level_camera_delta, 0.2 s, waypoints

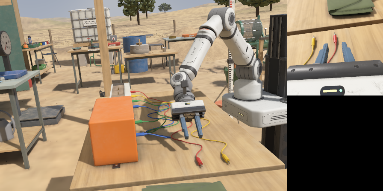R 132 364 786, 4 56 -83, -100 2 -4, 33. Camera 431, -2 27 96, 100 8 0

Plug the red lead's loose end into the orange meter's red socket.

R501502496499498501500
